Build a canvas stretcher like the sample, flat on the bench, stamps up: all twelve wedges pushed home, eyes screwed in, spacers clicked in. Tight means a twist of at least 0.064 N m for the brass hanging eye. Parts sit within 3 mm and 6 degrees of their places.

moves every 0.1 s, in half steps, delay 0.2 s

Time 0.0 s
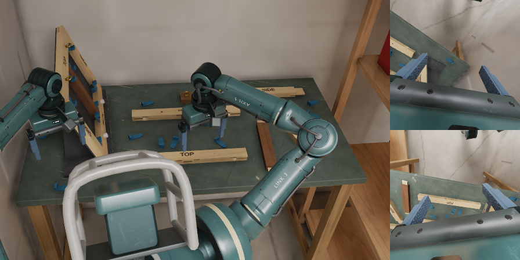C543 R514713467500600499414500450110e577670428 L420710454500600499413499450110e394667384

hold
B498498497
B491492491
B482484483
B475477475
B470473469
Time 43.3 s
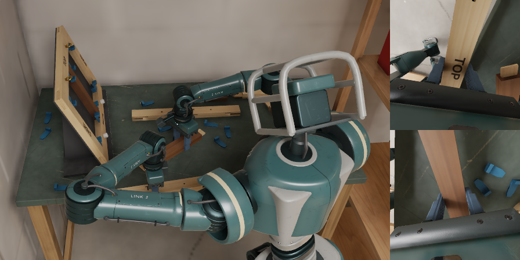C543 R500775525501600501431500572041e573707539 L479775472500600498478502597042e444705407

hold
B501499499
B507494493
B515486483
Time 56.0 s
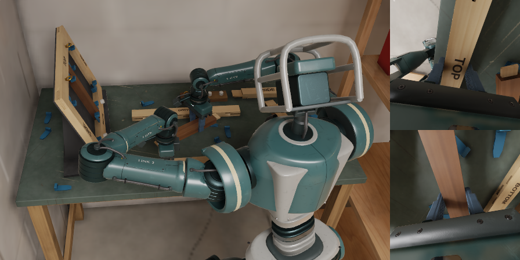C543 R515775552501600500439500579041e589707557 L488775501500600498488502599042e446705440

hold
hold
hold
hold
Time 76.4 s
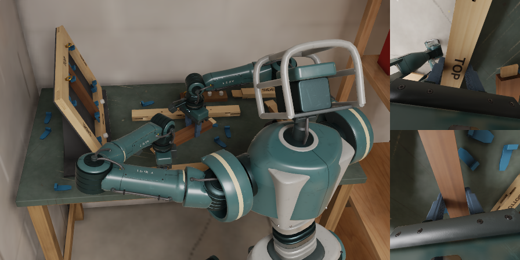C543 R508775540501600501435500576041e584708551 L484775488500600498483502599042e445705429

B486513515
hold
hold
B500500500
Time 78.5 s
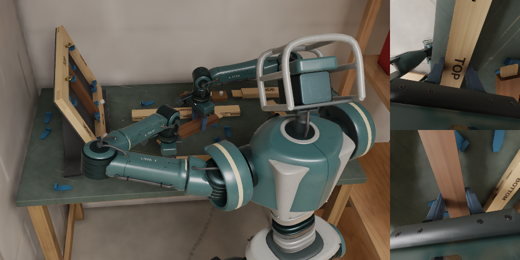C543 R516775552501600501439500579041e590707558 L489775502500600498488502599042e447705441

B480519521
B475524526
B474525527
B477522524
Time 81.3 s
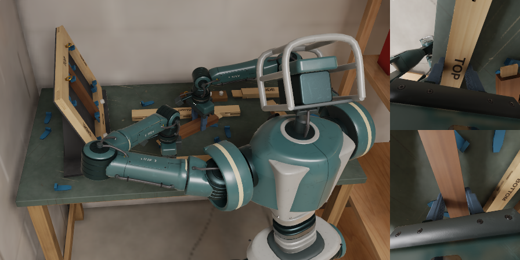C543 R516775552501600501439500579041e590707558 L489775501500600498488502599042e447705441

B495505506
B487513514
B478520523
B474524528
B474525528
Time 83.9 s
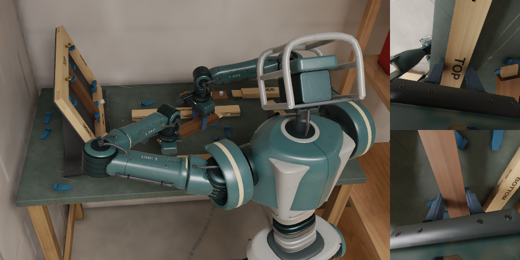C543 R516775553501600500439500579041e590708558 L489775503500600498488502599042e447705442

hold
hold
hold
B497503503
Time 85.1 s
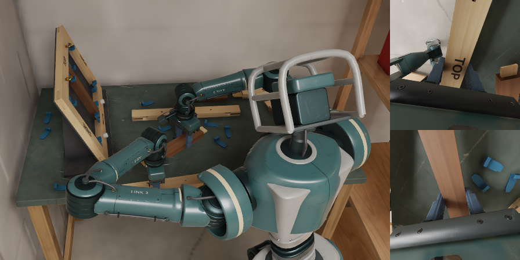C543 R501774526501600501431500573041e575707541 L479775474500600499479501598042e444705412

hold
hold
hold
hold
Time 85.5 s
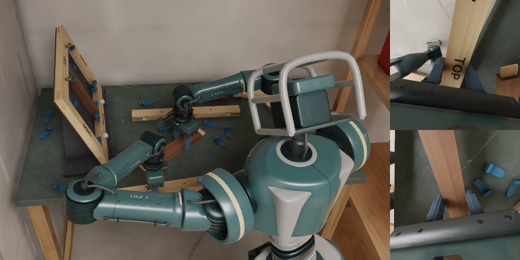C543 R500775525501600501431500572041e573707539 L479775472500600498478502597042e444705407

hold
hold
B503497497
B510489489
B518481481
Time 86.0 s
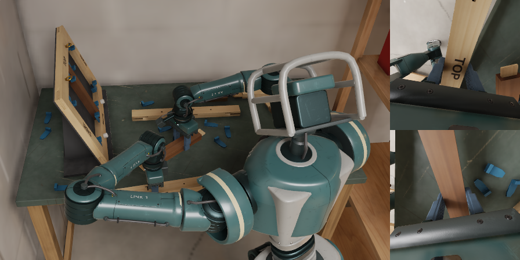C543 R500775525501600501431500572041e573707539 L479775472500600498478502598042e444705407

B523475475
B525473473
B522477477
B516484483
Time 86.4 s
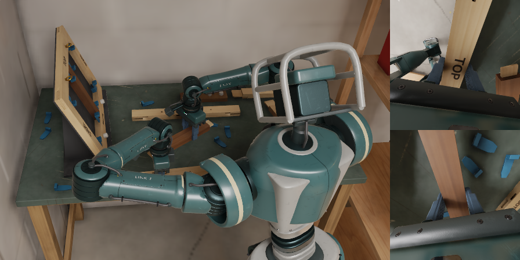C543 R509775541501600501436500577041e581707548 L484775490500600498484502599042e445705424

B507492492
hold
hold
hold
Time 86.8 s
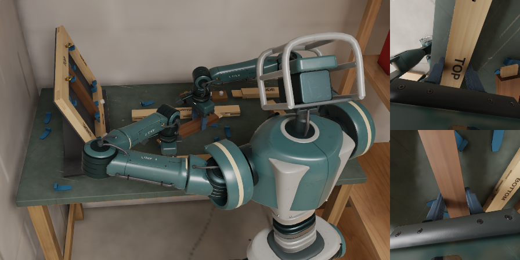C543 R516775553501600501439500579041e590707558 L489775502500600498488502599042e447705441

hold
hold
hold
hold
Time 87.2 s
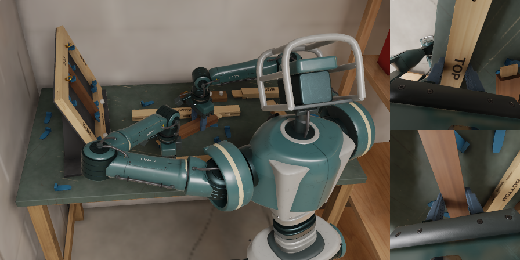C543 R515775552501600501439500579041e590707558 L489775501500600498488502599042e447705440

B496504504
B488512512
B480519521
B475524526
B474525527
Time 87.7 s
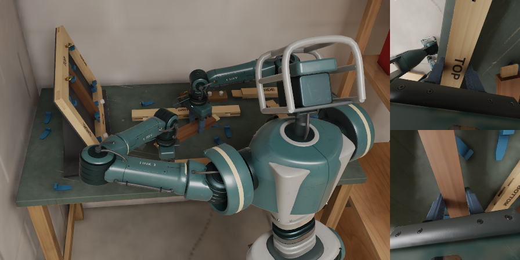C543 R512775546501600500437500578041e587707555 L486775495500600498486502599042e446705436

B477523524
B485515516
B494506506
hold
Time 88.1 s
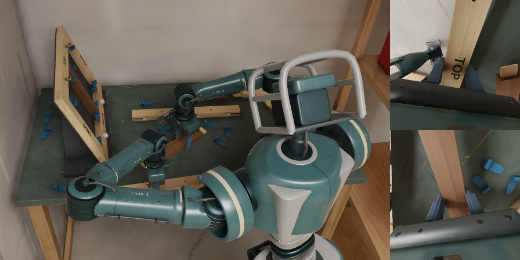C543 R500774525501600501431500572041e575707541 L479775472500600499478501598042e444705410

hold
hold
hold
hold
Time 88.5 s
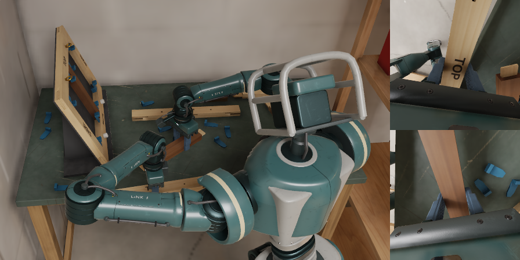C543 R500775525501600501431500572041e573707538 L479775472500600498478502597042e444705407

hold
B502498498
B509491491
B517483482
B522476476
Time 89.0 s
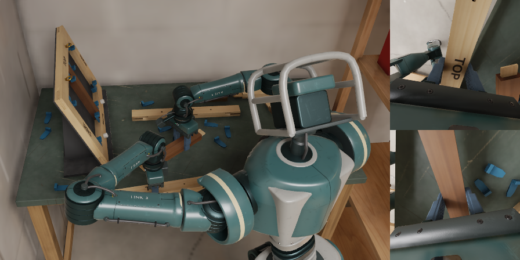C543 R500775525501600501431500572041e574707539 L479775472500600498478502597042e444705408

B524473474
B523475476
B518482481
B509491490
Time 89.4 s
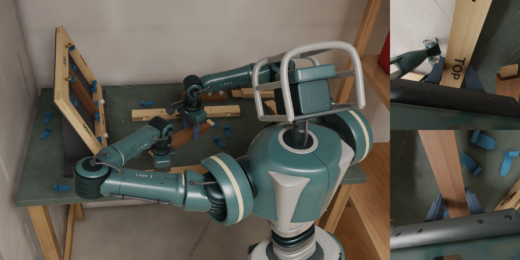C543 R508775540501600501435500576041e584707551 L484775488500600498483502599042e446705429

hold
hold
hold
hold
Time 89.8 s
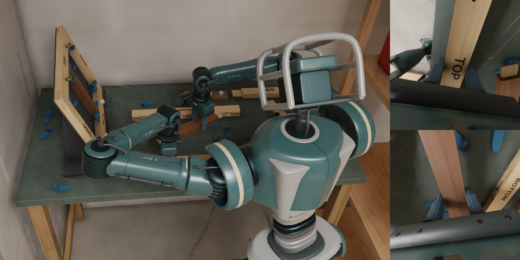C543 R516775552501600501439500579041e590708558 L489775502500600498488502599042e447705441

hold
hold
B499501501
B494506506
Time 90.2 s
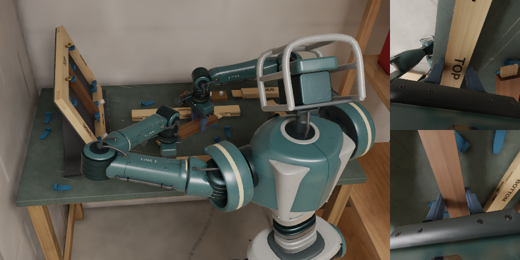C543 R515775551501600501439500579041e590707558 L489775501500600498488502599042e447705440

B486513515
B479521523
B474525527
B474525526
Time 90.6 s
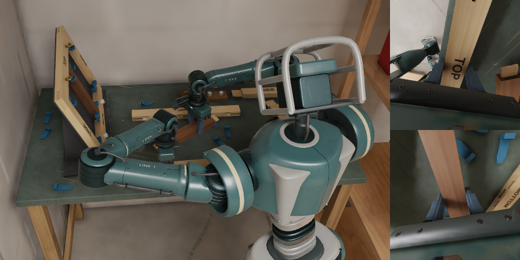C543 R512775547501600500437500578041e586707554 L487775496500600498486502599042e446705434

B479520521
B488512513
hold
hold
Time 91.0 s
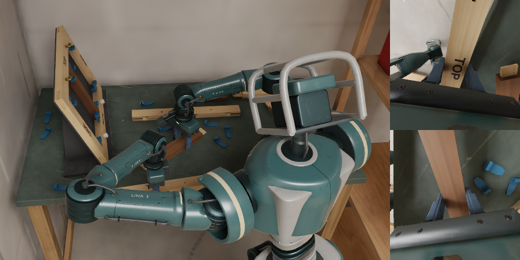C543 R501774526501600501431500573041e574707540 L479775473500600499478501598042e444705409

hold
hold
hold
hold
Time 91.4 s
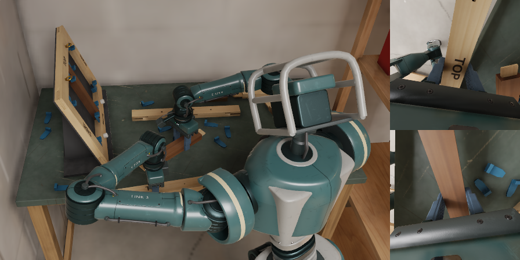C543 R500775525501600501431500572041e573707539 L479775472500600498478502597042e444705407

hold
B501498498
B507493492
B515485484
B522477477
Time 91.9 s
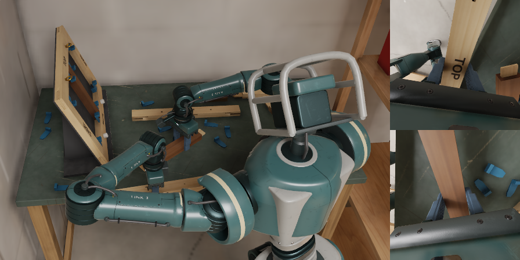C543 R500775525501600501431500572041e574707539 L479775472500600498478502597042e444705407

B525473473
B523475474
B518481479
B510490489
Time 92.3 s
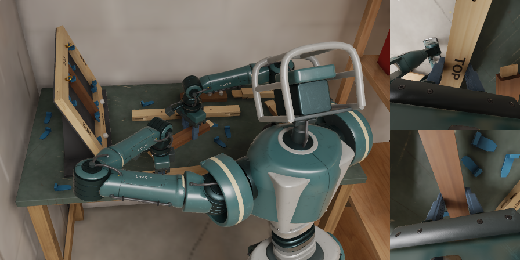C543 R509775542501600501436500577041e583707551 L485775490500600498484502599042e446705428

hold
hold
hold
hold
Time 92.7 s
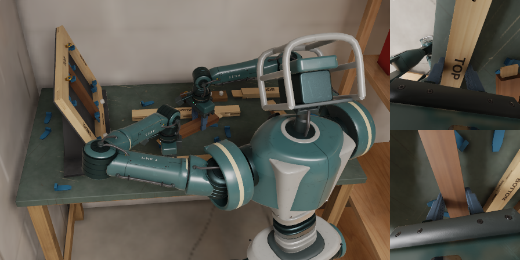C543 R516775552501600501439500579041e590708558 L489775502500600498488502599042e447705441

hold
hold
hold
B498502502
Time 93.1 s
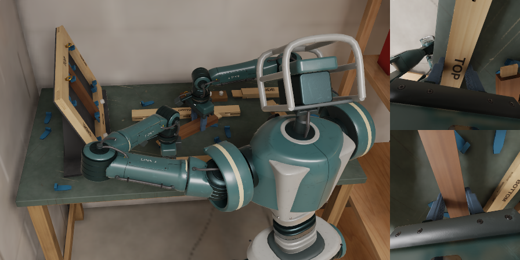C543 R515775551501600501439500579041e590707557 L489775501500600498488502599042e447705440

B491509509
B483517518
B477523524
B475525526
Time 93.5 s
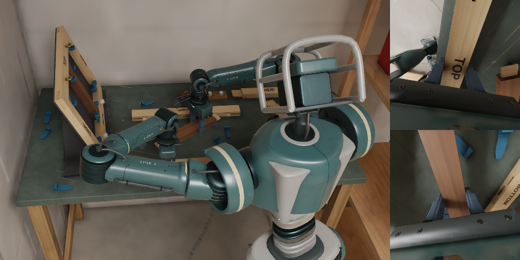C543 R513775547501600500437500578041e588707555 L487775496500600498486502599042e447705437

B477523524
B482518518
B491509510
hold
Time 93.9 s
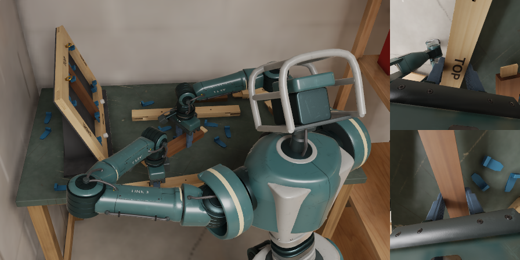C543 R501775527501600501431500573041e576707542 L479775474500600498479502598042e444705412

hold
hold
hold
hold
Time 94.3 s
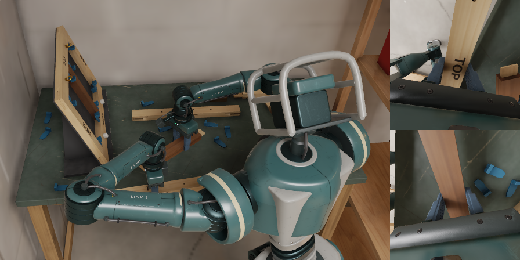C543 R500775525501600501431500572041e573707538 L479775472500600498478502597042e444705407

hold
hold
B503497497
B509490490
B517482481
